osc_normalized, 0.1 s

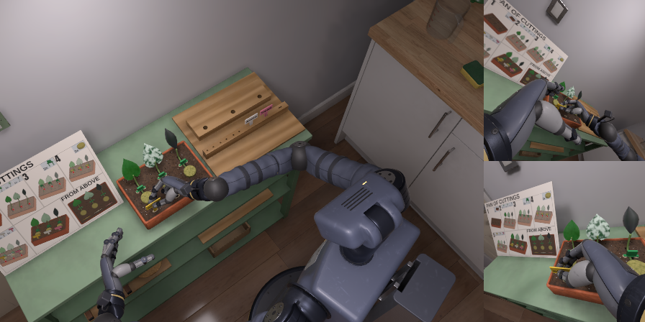R 620 147 109, 26 74 -62, 95 -31 3, 0, tips 15 39 124, 24 52 125, 6 53 125, -10 42 56, -22 42 51. L 516 303 254, 1 -98 -19, -100 -2 6, 96, tips 15 12 123, 21 -106 124, 4 -106 125, -13 -107 122, -28 -104 102. Base. Camera 56 451 1480, 29 -38 -88, -78 -63 2

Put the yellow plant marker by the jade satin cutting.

[0.000, -0.001, -0.033, 0.000, 0.000, 0.000, 0.99, 0.000, 0.000, 0.000, 0.000, 0.000, 0.000, 0.000, 0.000, 0.000, 0.000, 0.000, 0.000, 0.000, 0.000, 0.000, 0.000, 0.000, 0.000, 0.000, 0.000, 0.000, -1.00, 0.000, 0.000, 0.000, 0.000, 0.000, 0.000, 0.000, 0.000, 0.000, 0.000, 0.000, 0.000, 0.000, 0.000, 0.000, 0.000, 0.000, 0.000]
